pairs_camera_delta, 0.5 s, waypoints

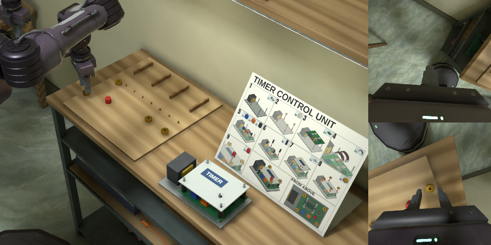R -345 -127 2037, 0 75 67, -46 -59 66, 40. L -596 -310 2115, 0 75 67, 89 30 -34, 0. Base. Camera 1307, 0 -75 -66

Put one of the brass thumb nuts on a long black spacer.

R: position x=-1 y=+16 z=+15 rotation rx=+0.0 ry=+0.1 rz=+0.1 grip=-40 | L: position x=+0 y=+0 z=+0 grip=+1
